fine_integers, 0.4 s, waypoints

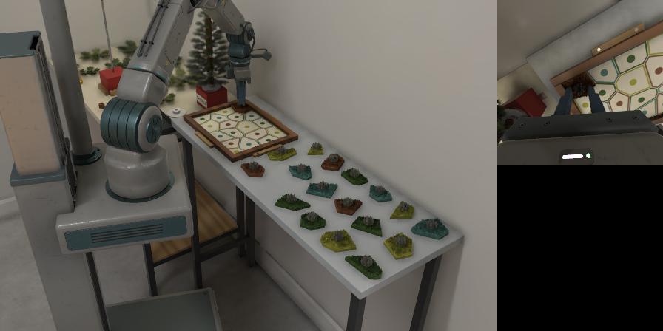R 407 473 828, 0 0 -100, -2 -100 0, 30. Camera 96 -1091 1621, 17 81 -55, 98 -21 -1
40673,47317,82786,31368,-380,55,3032

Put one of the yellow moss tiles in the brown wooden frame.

43717,32511,85011,30691,6577,30,4032
